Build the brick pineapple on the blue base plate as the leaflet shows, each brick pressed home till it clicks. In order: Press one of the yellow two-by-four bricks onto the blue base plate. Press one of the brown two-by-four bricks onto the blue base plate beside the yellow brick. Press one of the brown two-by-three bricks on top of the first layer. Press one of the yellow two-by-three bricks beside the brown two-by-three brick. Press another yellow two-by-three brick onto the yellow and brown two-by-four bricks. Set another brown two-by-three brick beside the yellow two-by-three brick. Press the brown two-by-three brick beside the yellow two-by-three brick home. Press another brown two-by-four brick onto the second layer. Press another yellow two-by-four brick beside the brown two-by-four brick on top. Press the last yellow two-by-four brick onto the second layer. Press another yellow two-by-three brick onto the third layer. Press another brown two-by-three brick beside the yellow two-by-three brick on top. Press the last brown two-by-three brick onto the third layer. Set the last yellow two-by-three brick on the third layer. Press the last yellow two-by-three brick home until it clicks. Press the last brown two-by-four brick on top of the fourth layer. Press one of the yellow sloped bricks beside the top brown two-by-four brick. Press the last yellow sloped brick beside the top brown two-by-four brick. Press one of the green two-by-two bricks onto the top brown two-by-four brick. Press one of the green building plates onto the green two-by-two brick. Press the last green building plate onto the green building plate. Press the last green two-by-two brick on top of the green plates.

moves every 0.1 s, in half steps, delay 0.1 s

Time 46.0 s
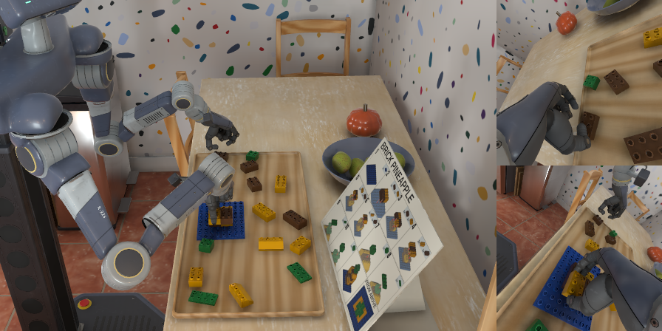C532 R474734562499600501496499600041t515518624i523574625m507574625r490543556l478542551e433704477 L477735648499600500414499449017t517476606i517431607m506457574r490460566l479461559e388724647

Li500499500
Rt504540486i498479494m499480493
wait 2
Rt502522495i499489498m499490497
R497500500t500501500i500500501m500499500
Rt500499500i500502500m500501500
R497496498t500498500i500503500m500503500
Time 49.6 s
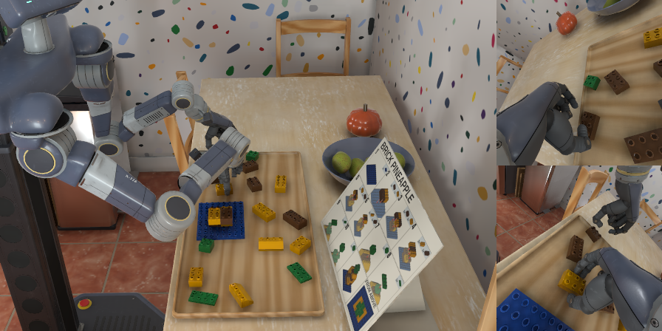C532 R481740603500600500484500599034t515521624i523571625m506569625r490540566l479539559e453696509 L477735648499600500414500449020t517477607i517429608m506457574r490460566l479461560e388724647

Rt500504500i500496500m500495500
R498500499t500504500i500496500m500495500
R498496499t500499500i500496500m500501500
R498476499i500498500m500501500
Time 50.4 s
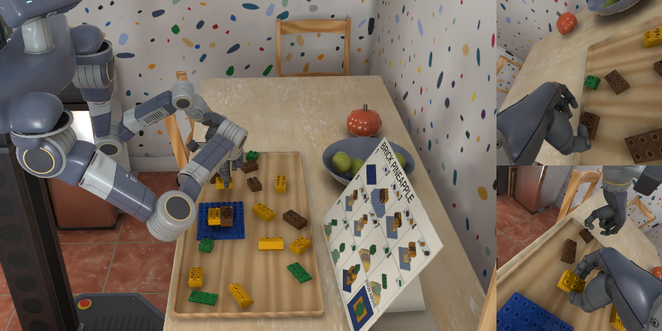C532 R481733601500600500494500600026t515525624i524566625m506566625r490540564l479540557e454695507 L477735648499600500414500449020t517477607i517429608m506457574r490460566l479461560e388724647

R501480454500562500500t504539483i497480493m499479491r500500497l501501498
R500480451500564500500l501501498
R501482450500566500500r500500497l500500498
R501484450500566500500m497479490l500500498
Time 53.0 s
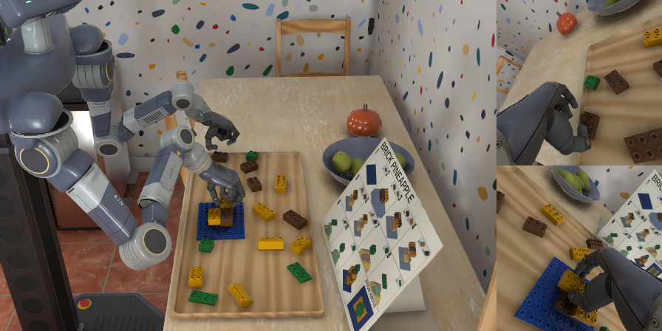C532 R482733572501600499600499505025t516526624i523566625m507566625r490542556l478541551e439710499 L477735648499600500414500449020t517477607i517429608m506457574r490460566l479461560e388724647

R500518500
R497530500
R496528499
R496524499
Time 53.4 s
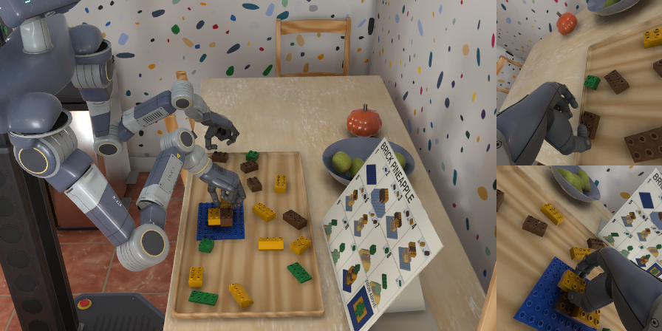C532 R482735572502600500600498505025t515525624i523565625m507565625r490542556l478541551e438711499 L476735648500600500414500449020t517477607i517429608m506457574r490460566l479461560e388724647

R497512500
R497502500e506496499
R496500499e507496497
hold
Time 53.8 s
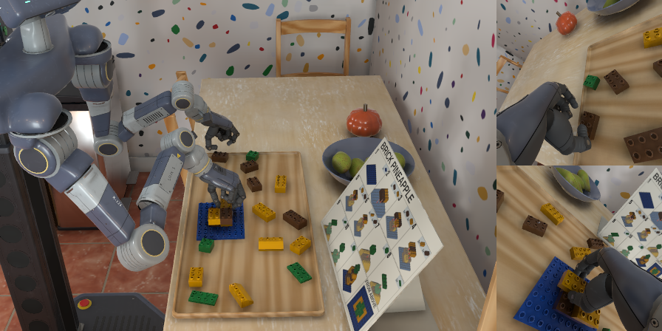C532 R482734572501600499600499505025t515525624i523565625m507565625r490542556l478541551e439710499 L477735648499600500414500449020t517477607i517429608m506457574r490460566l479461560e388724647

hold
hold
L498526499e483504479
L498548499e472510460
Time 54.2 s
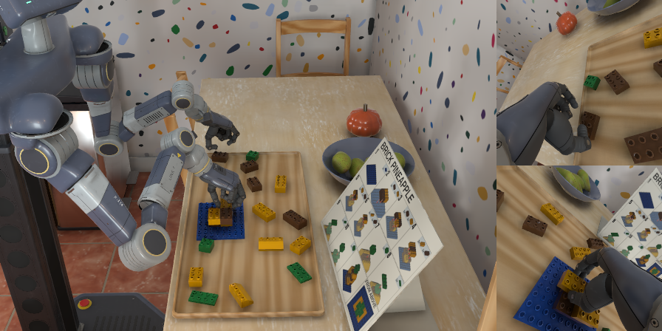C532 R482734572501600499600499505025t515525624i523565625m507565625r490542556l478541551e439710499 L477737648499600500414500449020t517477607i517429608m506457574r490460566l479461560e387724645

L498536499
hold
hold
hold
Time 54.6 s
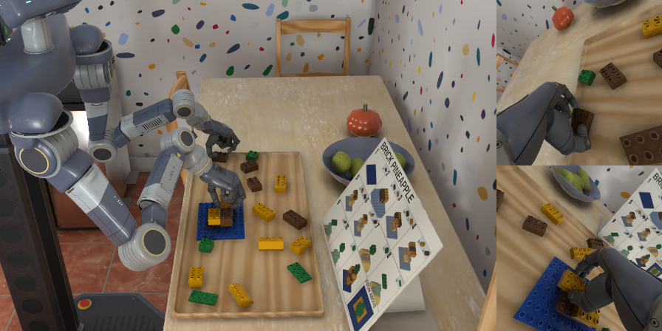C532 R482734572501600499600499505025t515525624i523566625m507565625r490542556l478541551e439710499 L477742648499600500414500449020t517477607i517429608m506457574r490460566l479461560e384725641

R497500500t502521494i499490497m499489496 L498500499t501495500i501505500
Rt500499500i500499500m500499500
Rt500499500i500501500m500501500 Li500505500
R496496499t500498500i500503500m500503500 L497500500t500501499i500501499
R496478499t500497500i500504500m500503500 Lt500499498i500503498m500500499r500500499l500500499
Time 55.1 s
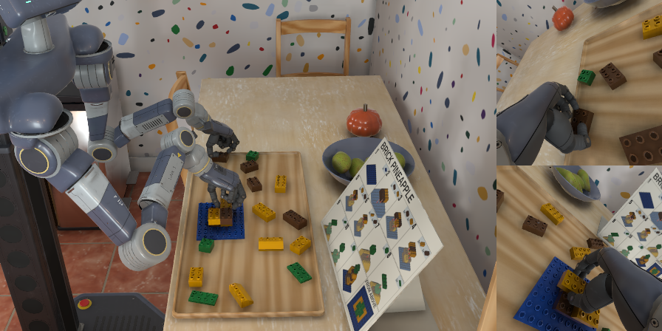C532 R482734572501600499600499505030t515523624i523568625m507568625r490542556l478541551e439710499 L477742648500600500414500449015t517475607i517432608m506457574r490460566l479461560e384725641

R503460500500496500500t500493500i500508500m500507500r500499502l500499502 Lt500496498i501505498m500500497r500500497l501500497
R525456496500482500500t500490500i500511500m500511500r501497503l501497503
R551464490502466501500t500493500i500508500m499509500r500498506l501498505 L498496499t500494499i501505499m500500497r500500497l501500497
R585482484502456501500t500497500r500499504e519468459 L498478499t500495498m500500497r500500497l501500497
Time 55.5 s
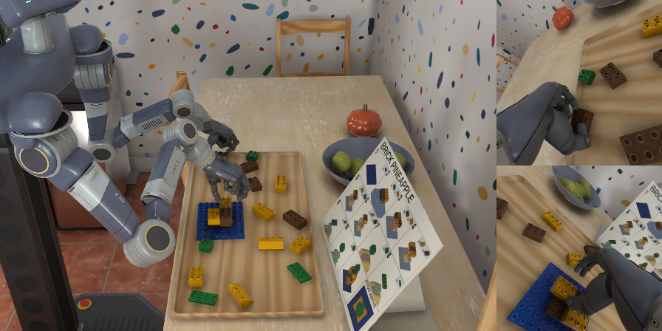C532 R486727572501600499599500514047t515515625i524578625m507577625r490540559l479539553e442707499 L476742648500600500414500449015t517475607i517433607m506457571r490460563l479461557e384725641

R609496481500454500500e521462463 L497458493500504500500i501506498m500500497r500500497
R620510479501458498500r500500502l500500502e522464476 L499458467500520500500m500500497r500500497l500500498
R617520480503460500500r500500502e522468489 L498470437500538500500
R606530482503464500500r500500502l500500502e523472502 L495476406500550500500m500500497r500499497l500499498
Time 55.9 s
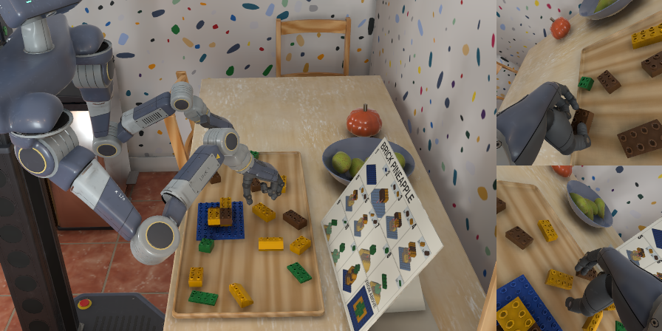C532 R509727568500600499589501545051t515513625i523579625m506580625r490540563l479539557e447699492 L477735643499600500409500459015t517475607i518433608m506457567r490460560l479461554e387724646

R592532484501470498500r500500502 L496476387498558499500
R568530487501480498500r500500502l501500502 L496478380498560499500m500500497
R543522491502488497500r500500502 L495482379500558500500m500499498r499499499l500499499
R521512495l500500501 L494486376500556500500
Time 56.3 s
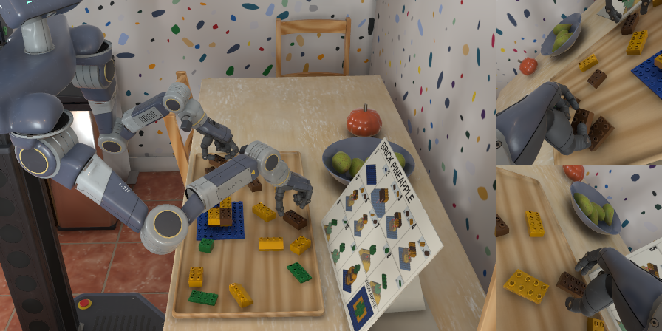C532 R528734565500600500578501563051t515513625i524579625m506580625r490540566l479539559e452694495 L476730616500600501400500505015t517475607i518433608m506456564r490459557l479460552e395722651

R506504499 L494488376498556499500e571482521
L496492377497556500500m500499499r500499499l500499499e579476516
L496496380497558500500e584474505
L498500388498556499500
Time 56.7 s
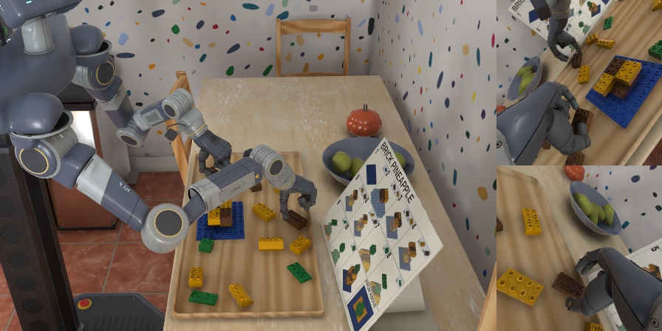C532 R529735565500600500578500563051t515513625i524579625m506580625r490540566l478539560e452694495 L475728592499600501409499542016t517475607i518433608m506455563r490458556l478458551e407719653

L497504403498550499500
L497504427498532499500
L499504453498516499500
L499502477
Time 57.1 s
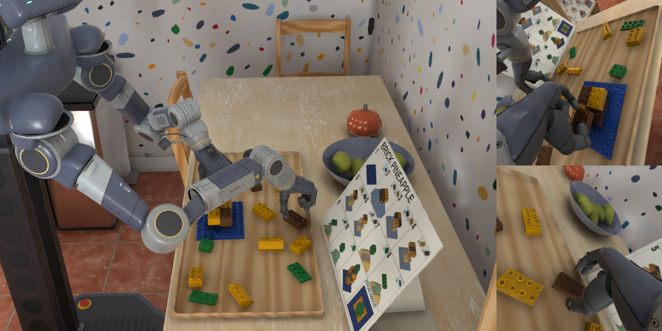C532 R529735565500600500578500563051t515513625i524579625m506580625r490540566l478539560e452694495 L474729572500600501427499568016t517475607i518433608m506455562r490458556l478458551e424714651

hold
hold
hold
L496504502496500499500
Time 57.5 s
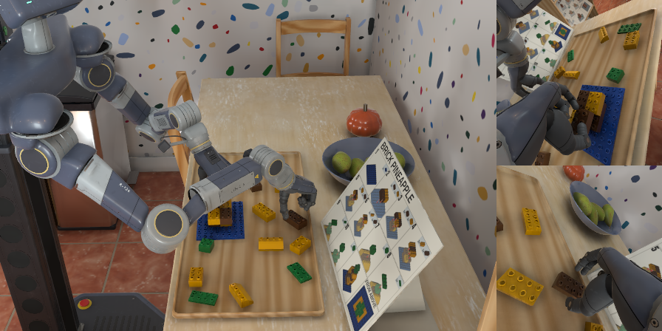C532 R529735565500600500578500563051t515513625i523579625m506580625r490540566l478539560e452694495 L474729571500600500427500569016t517475607i518433608m506455562r490458556l478458551e424715650

L493510503493502500500
L495518504
L497522500
L501520498
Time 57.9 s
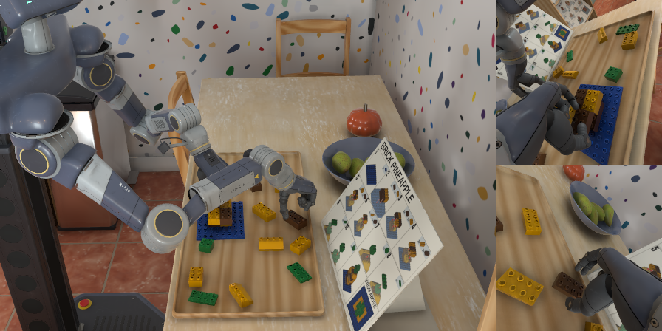C532 R529735565500600500578500563051t515513625i524579625m506580625r490540566l478539560e452694495 L474732572500600497428502569016t517475607i518433608m506455562r490458556l478458551e419717651

L501514498
L500508497
L500506500
L498510499
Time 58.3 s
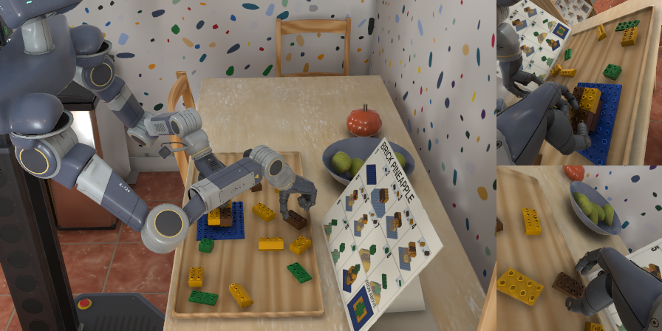C532 R529735565500600500578500563051t515513625i524579625m506580625r490540566l478539560e452694495 L474735572500600497428502569016t517475606i518433608m506455562r490458556l478458551e417718650

L497514500
hold
L497504500
Le507494505
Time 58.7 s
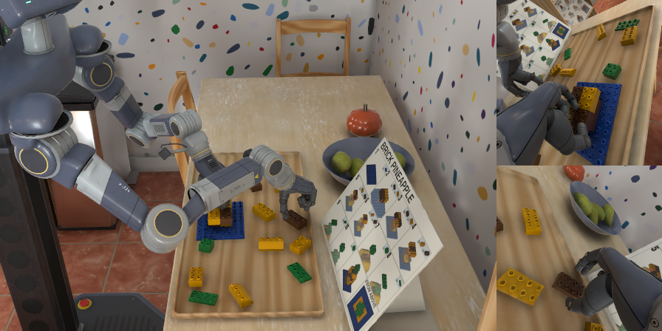C532 R529735565500600500578500563051t515513625i524579625m506580625r490540566l478539560e452694495 L474735571500600497428502569016t517474606i518432608m506455562r490458556l478458551e416718650

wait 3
L497502500t500498499i500503499r500499500
L497500500t501500500i500501500r500500499
Lt500502500i500499500r500501500
L499498502t500503500i500497500r500501500
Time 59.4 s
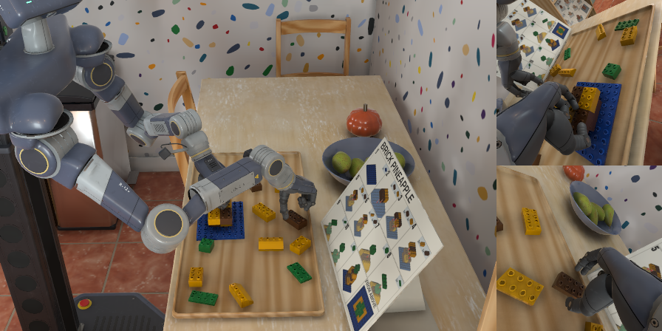C532 R529735565500600500578500563051t515513625i523579625m506580625r490540566l478539560e452694495 L474735571500600497428502569016t518475606i517432608m506455562r490458556l478458551e417718650

L497490500t499504500i499496500
L496482499500492500500m500500501r500500501l500500501
L484488498503456502500m500501505r500502503l500502504
L471496496506416502500m500502507r500501506l501503504
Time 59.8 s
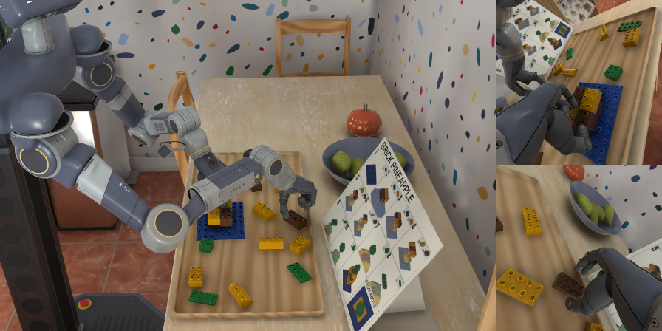C532 R529735565500600500578500563051t515513625i523579625m506580625r490540566l478539560e452694495 L473733572499600498419501559022t517479606i517428608m506455564r490459557l478459552e417719648

L465500497504398501500m500502508r500500504l500501504
L467502499503400500500m500500506r500500503l500500502e516514433
L478508499501438498500m500500504r500499504l500500502e516504460
L493514500501478498500
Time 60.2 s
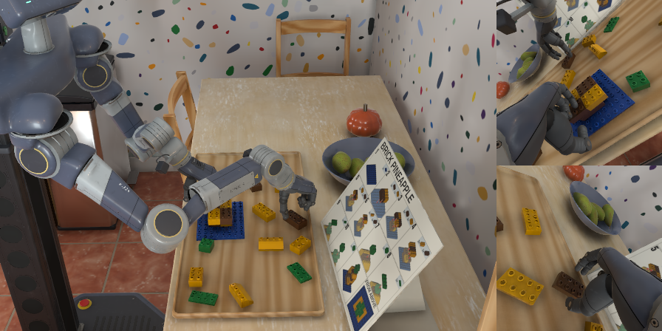C532 R529735565500600500578499563051t515513625i523579625m506580625r490540566l478539560e452694495 L467734571500600499400500501021t517479606i517428608m506457572r490460562l478460556e417722637

L498524503m500500501r500500502l501500502
L496530502i500499501r500500502
L496528499l500500502
L493520500i499496506r500500501
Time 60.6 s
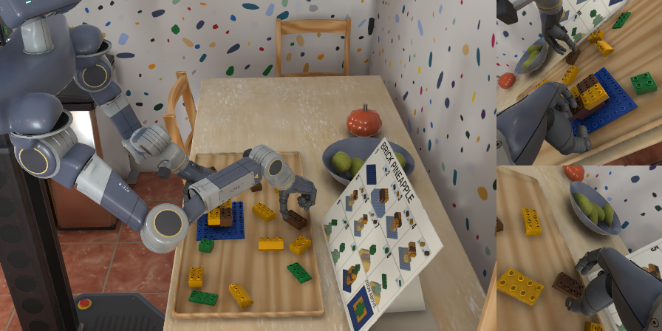C532 R529735565501600500578499563051t515513625i524579625m506580625r490540566l478539560e452694495 L467736572502600499400502496020t517479606i518430602m506457574r490459566l479460558e414724635

L491502499
L492486497i498495508
L496488499502500504500i498495507
hold
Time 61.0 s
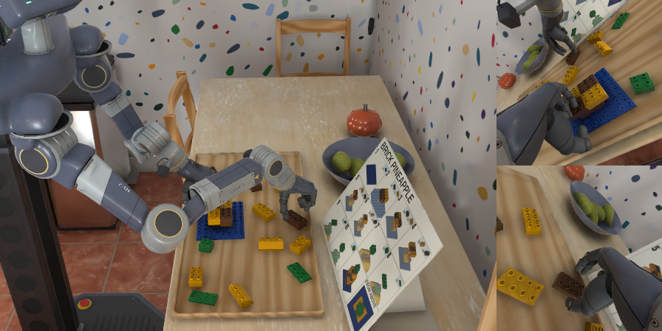C532 R529735565500600500578500563051t515513625i524579625m506580625r490540566l478539560e452694495 L467734571501600500400501497022t517479606i516426609m506457574r490460566l478461559e417723635

Li500501499
Li501503497
Li501503497
hold
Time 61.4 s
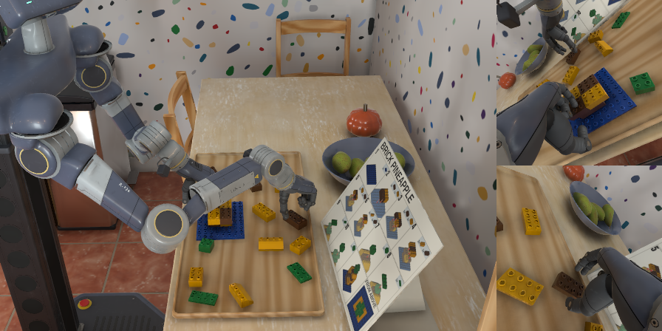C532 R529735565501600500578500563051t515513625i523579625m506580625r490540566l478539560e452694495 L466734571500600500400500497022t517479606i516427608m506457574r490460566l478461559e418723634

L500498500m500500501
L502496501
L503496502
L502504501
L500514500
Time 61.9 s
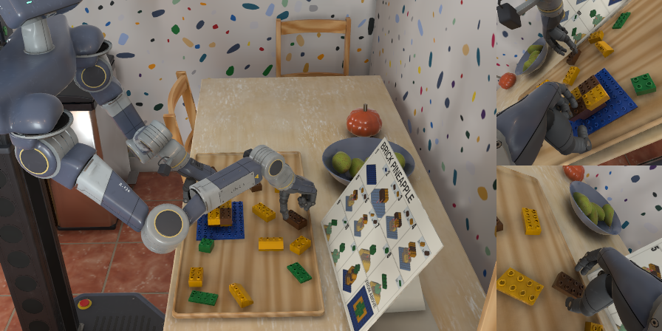C532 R529735565500600500578500563051t515513625i524579625m506580625r490540566l478539560e452694495 L467734572500600500400500497022t517479606i517427608m506457575r490460566l478461559e418723634

L498526499
L497532500
L496530499
L496522499i499498503
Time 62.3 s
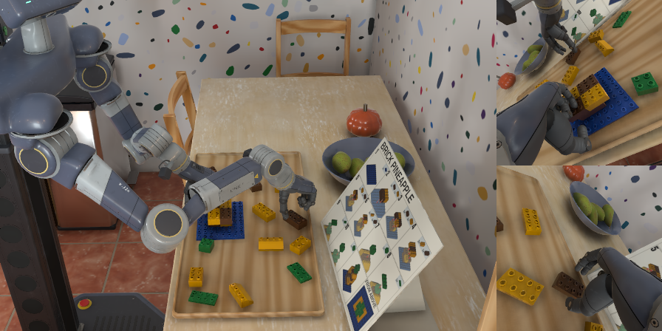C532 R529735565501600500578499563051t515513625i524579625m506580625r490540566l478539560e452694495 L468736572502600499400502497021t517479606i517429605m506457575r490460566l478461559e414724635

L496502499i499498504e516494502
L496484499i499498505e533488499
L497482500i499498504e527492497
Le513496499
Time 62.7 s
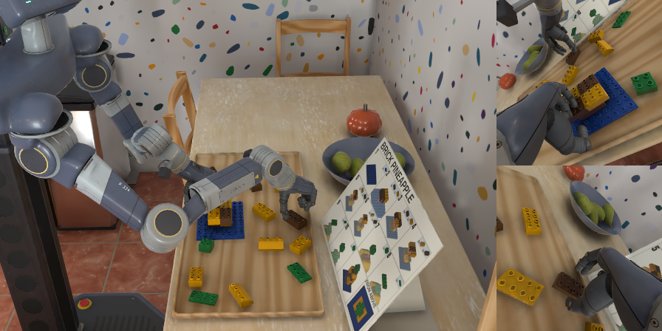C532 R529735565500600500578500563051t515513625i524579625m506580625r490540566l478539560e452694495 L468735572501600500400501497022t517479606i517428608m506457575r490460566l478461559e417723635

Li500501499
hold
R497504500t500505500i500496500m500496500 L498498499
R497522500i500495500m500495500 L500488500
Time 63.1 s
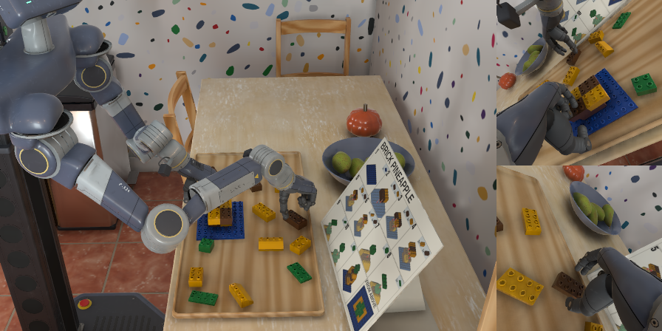C532 R529735565501600500578499563051t515514625i523579625m506579625r490540566l478539560e452694495 L467734572500600500400500497022t517479606i516427608m506457575r490460566l478461559e419722635

R497538500t500505500i500495500m500495500 L500478503500502500500
R497528500t500504500i500495500m500495500 L514480512500520500500
Rt500504500i500495500m500495500 L533488523500540500500
Rt500504500i500495500m500495500 L548492536500554500500
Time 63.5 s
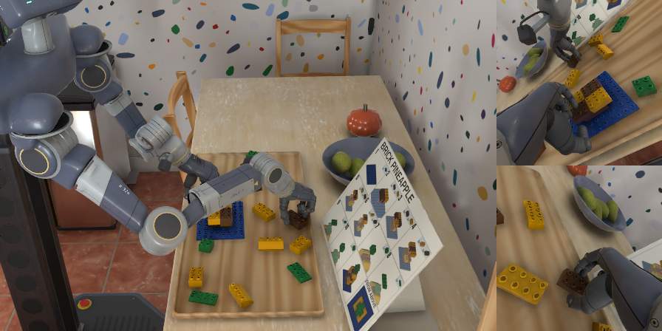C532 R529741565500600500578500563039t515519625i523573625m506573625r490540566l478539560e451696496 L469731572500600500400500503022t517479606i516428608m506457575r490460566l478461559e420721636

Rt500505500i500495500m500495500 L559494544500564500500e497480564
Rt500505500i500495500m500495500 L569496548500568500500e511468569
Rt500505500i500495500m500495500 L572498551498568499500e521460564
Rt500508498i500497499m500496498 L574500552497568500500
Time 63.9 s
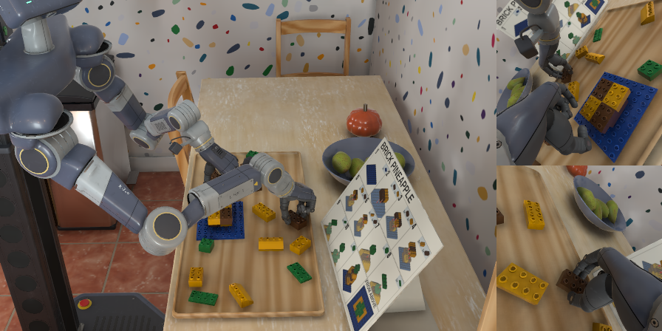C532 R529740565501600500578500563029t515523625i524567626m506567626r490540566l478539560e451696496 L484730583499600501415499552022t517479606i516428608m506457575r490460566l478461559e421715652

R498496499t502523493i499490497m499490496r500501498l501501498 L576502556497568500500
R498476499t504537485i498483494m499484492r500500497 L577504554498566499500
R493454500500496500500t504539483i497481493m499481491r500500497l501500497 L575506553498566499500
R466450500500480500500t504539483i497479493m499480491r500500497l501500497e504484481 L574508552498568499500
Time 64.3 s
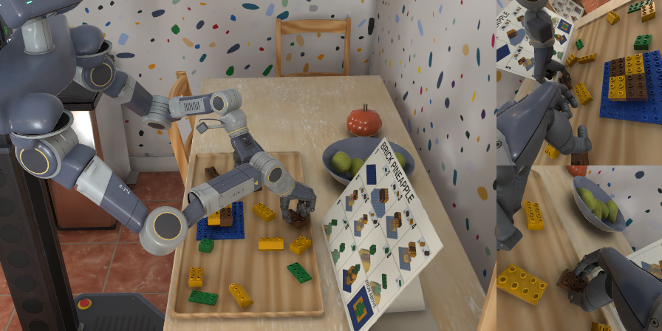C532 R529739565500600500578500563026t516526624i524567625m506567625r490540564l479540558e451696495 L498731593499600501446499584022t517479606i516428608m506457575r490460566l478461559e429706659

R434454503500462500500r500500497e493492468 L569510548498568499500
R404458504500446500500r500500497l500500498e482504463 L560510540500562497500
R383464503499438502500i498479492r500500497l500500498e476512464 L552510534500554497500
R372474505499436502500e473516469 L539510528501536498500
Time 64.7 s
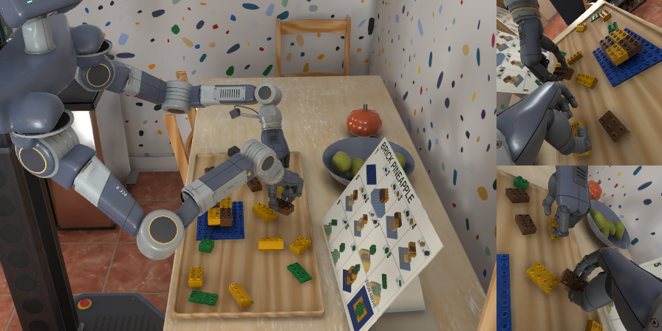C532 R516728566501600500559499581025t516526624i523567625m505566625r490540561l479540555e449694489 L514733603499600500492500600022t517479606i516428608m506457575r490460566l478461559e445693656

R372484505499436502500r500501497l500501498e474516474 L527508521500518500500
R382496505500438503500e478514482 L512504514500508500500
R396504505500444503500e482514490 L504502505
R422506504500462503500t503539483r500501499l500501499e486512495
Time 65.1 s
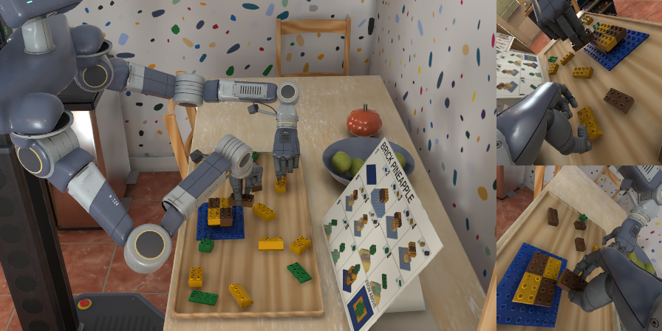C532 R490725567501600500516500599025t516526624i524566625m505566625r490541558l479540553e443698483 L521735608499600500511501599022t517479606i516428608m506457575r490460566l478461559e453685649

R449506503499478502500
R474506502
R490502500r499501499l500501499
hold
